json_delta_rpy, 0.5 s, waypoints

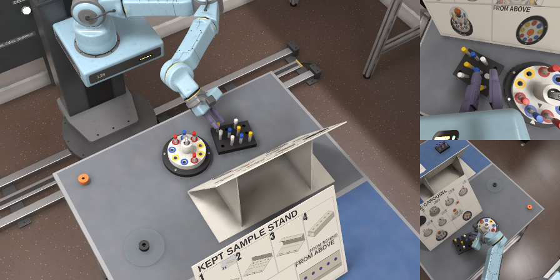R 660 141 104, 73 29 -62, 38 -93 1, 16. Camera 1476 -425 1445, -47 32 -82, 52 85 3

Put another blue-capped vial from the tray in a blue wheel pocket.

{"arm": {"position": {"x": 16.0, "y": 35.5, "z": -15.7}, "rotation": {"roll": 0.1, "pitch": 0.4, "yaw": 6.5}}}
